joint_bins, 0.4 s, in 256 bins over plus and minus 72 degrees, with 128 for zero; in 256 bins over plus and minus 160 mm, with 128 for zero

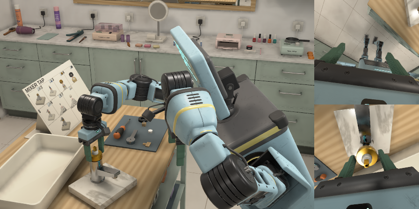R joints 130 28 -89 82 99 -98 -84, 571 -155 1014, 0 0 -100, 66 75 0, 61. L joints 161 41 -81 112 -44 109 -98, 324 168 1212, 0 0 -100, 0 -100 0, 110. Torso joints 383. Base. Camera 516 1082 1825, -13 -89 -45, -99 16 -1

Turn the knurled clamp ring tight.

128 128 129 128 128 127 46 142 129 128 128 127 128 129 128 255 126 128 128 128
